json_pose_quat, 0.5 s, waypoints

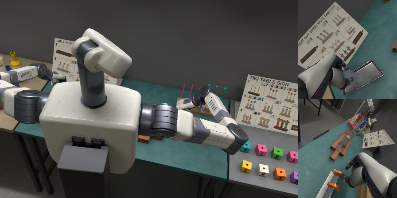R 464 -346 137, 0 0 -100, 13 99 0, 9, tips 15 30 124, 15 65 126, 7 43 74, -10 40 66, -22 39 60. L 614 347 110, 0 0 -100, -84 54 0, 11, tips 15 -27 125, 16 -62 126, 7 -44 72, -10 -40 64, -21 -40 57. Base. Camera -561 -174 1281, 71 1 -71, 8 -99 7
{"right": {"position": [0.464, -0.346, 0.137], "rotation": [0.001, 0.064, 0.998, -0.001], "gripper": 0.009, "thumb": [0.015, 0.030, 0.124], "index": [0.015, 0.065, 0.126], "middle": [0.007, 0.043, 0.074], "ring": [-0.010, 0.040, 0.066], "little": [-0.022, 0.039, 0.060]}, "left": {"position": [0.614, 0.347, 0.110], "rotation": [0.001, 0.478, -0.878, -0.001], "gripper": 0.011, "thumb": [0.015, -0.027, 0.125], "index": [0.016, -0.062, 0.126], "middle": [0.007, -0.044, 0.072], "ring": [-0.010, -0.040, 0.064], "little": [-0.021, -0.040, 0.057]}, "base": [0.000, 0.000, 0.000]}

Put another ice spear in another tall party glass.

{"right": {"thumb": [0.015, 0.029, 0.125], "middle": [0.006, 0.043, 0.075], "little": [-0.021, 0.039, 0.060]}, "left": {"position": [0.600, 0.315, 0.181], "rotation": [0.000, 0.505, -0.863, -0.001], "gripper": 0.000, "thumb": [0.016, -0.037, 0.122], "index": [0.017, -0.053, 0.123], "middle": [0.007, -0.044, 0.067], "ring": [-0.010, -0.040, 0.059], "little": [-0.021, -0.040, 0.054]}}
